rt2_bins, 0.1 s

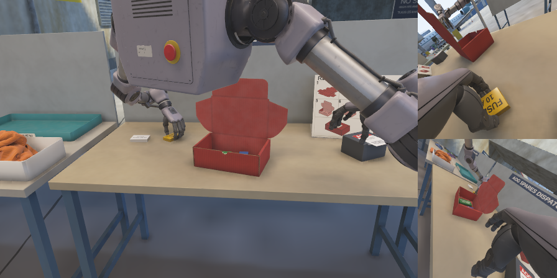R 385 -302 188, 6 23 -97, 25 94 24, 83, tips 15 -2 125, 25 96 125, 5 96 125, -15 96 122, -38 93 107. L 386 479 16, -6 1 -100, 8 100 1, 45, tips 15 -15 124, 23 -75 125, 5 -75 125, -13 -74 122, -33 -69 109. Base. Camera -539 -512 520, 72 59 -37, 62 -78 -4

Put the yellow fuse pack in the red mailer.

0 128 128 128 128 128 128 34 128 128 128 128 128 128 128 128 128 128 128 128 128 128 128 128 128 132 128 128 128 174 128 128 128 128 129 128 128 129 128 128 128 128 128 128 128 128 128 128
